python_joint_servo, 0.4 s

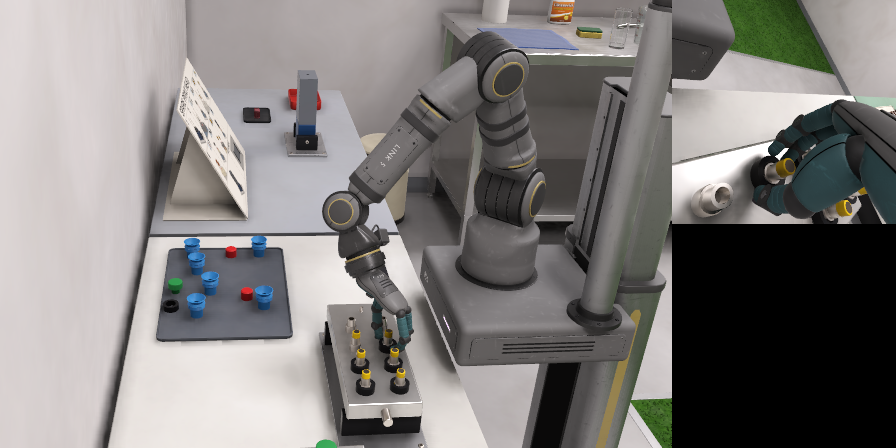R joints -47 19 -30 127 -127 -63 38, 295 187 93, 0 0 -100, -55 84 0, 28, tips 12 19 105, 21 58 106, 5 60 105. Torso joints 546. Base. Camera 546 1198 812, -14 -88 -45, -99 13 5
arm.servo_j([-0.821, 0.328, -0.522, 2.209, -2.223, -1.092, 0.664])
arm.gripper.move(0.028)
arm.move_thumb(0.012, 0.019, 0.105)
arm.move_index(0.021, 0.058, 0.106)
arm.move_middle(0.005, 0.060, 0.105)
torso.move(0.546)
base.move(0.000, 0.000, 0.000)

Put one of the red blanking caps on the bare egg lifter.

arm.servo_j([-0.768, 0.203, -0.619, 2.185, -2.311, -1.153, 0.818])
arm.gripper.move(0.032)
arm.move_thumb(0.012, 0.017, 0.105)
arm.move_index(0.020, 0.061, 0.106)
arm.move_middle(0.005, 0.061, 0.105)
